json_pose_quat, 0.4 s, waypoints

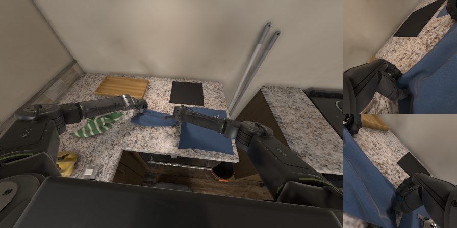R 540 14 926, 2 0 -100, 100 3 2, 22, tips 13 22 104, 18 57 105, 4 57 105, -10 56 102, -23 58 92. L 578 238 926, 2 0 -100, -96 27 -2, 28, tips 12 -19 104, 18 -59 105, 3 -60 105, -10 -59 103, -23 -60 92. Base. Head 6 54. Camera 124 8 1541, 58 6 -81, 10 -100 0
{"right": {"position": [0.540, 0.014, 0.926], "rotation": [0.006, 0.697, 0.717, 0.006], "gripper": 0.022, "thumb": [0.013, 0.022, 0.104], "index": [0.018, 0.057, 0.105], "middle": [0.004, 0.057, 0.105], "ring": [-0.010, 0.056, 0.102], "little": [-0.023, 0.058, 0.092]}, "left": {"position": [0.578, 0.238, 0.926], "rotation": [0.006, -0.605, 0.796, -0.007], "gripper": 0.028, "thumb": [0.012, -0.019, 0.104], "index": [0.018, -0.059, 0.105], "middle": [0.003, -0.060, 0.105], "ring": [-0.010, -0.059, 0.103], "little": [-0.023, -0.060, 0.092]}, "base": [0.000, 0.000, 0.000], "head": [0.100, 0.948]}

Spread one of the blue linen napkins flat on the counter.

{"right": {"position": [0.539, 0.015, 0.922], "rotation": [0.009, 0.697, 0.717, 0.009], "gripper": 0.000, "thumb": [0.016, 0.051, 0.093], "index": [0.017, 0.040, 0.100], "middle": [0.004, 0.046, 0.102], "ring": [-0.010, 0.050, 0.102], "little": [-0.023, 0.051, 0.092]}, "left": {"position": [0.577, 0.239, 0.921], "gripper": 0.000, "thumb": [0.016, -0.052, 0.093], "index": [0.017, -0.039, 0.099], "middle": [0.004, -0.048, 0.102], "ring": [-0.010, -0.051, 0.103], "little": [-0.023, -0.053, 0.092]}}
